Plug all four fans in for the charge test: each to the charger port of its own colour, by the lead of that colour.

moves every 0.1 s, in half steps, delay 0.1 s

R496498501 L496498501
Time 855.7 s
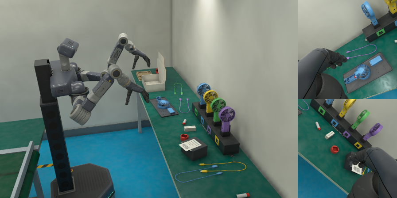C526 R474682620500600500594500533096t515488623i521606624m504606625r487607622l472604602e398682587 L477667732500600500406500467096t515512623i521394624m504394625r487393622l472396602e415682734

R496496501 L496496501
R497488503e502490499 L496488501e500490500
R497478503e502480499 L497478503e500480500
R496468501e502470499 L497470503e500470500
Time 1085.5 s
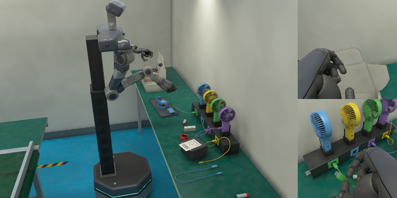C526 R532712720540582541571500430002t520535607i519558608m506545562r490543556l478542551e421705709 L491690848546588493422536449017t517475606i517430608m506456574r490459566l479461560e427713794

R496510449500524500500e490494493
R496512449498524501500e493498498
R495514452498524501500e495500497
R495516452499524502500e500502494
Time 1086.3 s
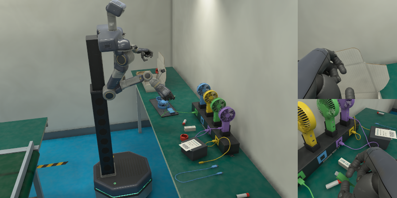C526 R531718700550583525544500410002t520535607i519558608m506545562r490543556l478542551e419704708 L491690848546588493422536449017t517475606i517430608m506456574r490459566l479461560e427713794

R499524452499522502500
R499526454499524502500
R498530455497524505500
R498532457497522505500
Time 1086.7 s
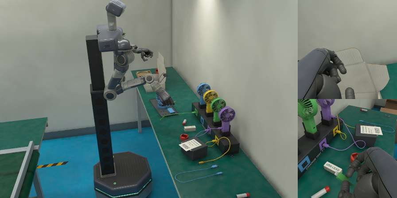C526 R531723689552584515527500404002t520535607i519558608m506545562r490543556l478542551e422705709 L491690848546588493422536449017t517475606i517430608m506456574r490459566l479461560e427713794

R498534457499520504500
R497538461500520506500
R496542464500520508500
R496544464500520508500
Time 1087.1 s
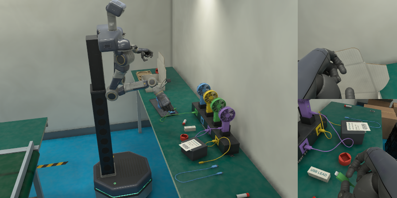C526 R531731679550586506512500401002t520535607i519558608m506545562r490543556l478542551e425707709 L491690848546588493422536449017t517475606i517430608m506456574r490459566l479461560e427713794

R495546466500520506500t499506497
R496548470500518506500
R495552474500518506500
R495554476499516504500
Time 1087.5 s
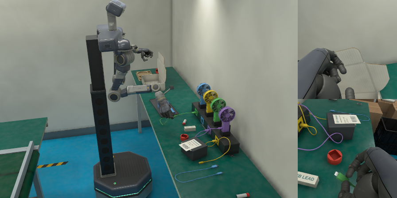C526 R530742672546589499497501400002t519535607i519558608m506545562r490543556l478542551e430708708 L491690848546588493422536449017t517475606i517430608m506456574r490459566l479461560e427713794

R496556480499514504500
R498556484501514502500
R497552490501512502500
R498546494500508500500
